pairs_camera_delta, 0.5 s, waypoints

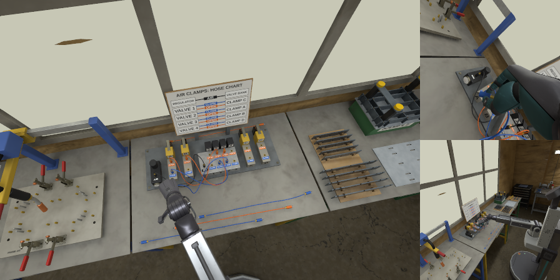R -191 242 980, 3 30 95, -62 -74 25, 0, tips 16 38 121, 16 61 122, 7 33 73, -8 30 66, -17 31 58. Base. Camera 1165, -2 -47 -88

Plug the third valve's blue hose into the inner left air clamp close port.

position x=+45 y=-62 z=+30 rotation rx=+12.1 ry=+11.3 rz=-14.2 thumb thumb_x=+2 thumb_y=+15 thumb_z=-6 index index_x=+2 index_y=-13 index_z=-3 middle middle_x=+0 middle_y=+0 middle_z=-2 ring ring_x=+0 ring_y=-1 ring_z=-2 little little_x=+1 little_y=+1 little_z=+0 | base forward=+0 left=+0 turn_left=+0.0
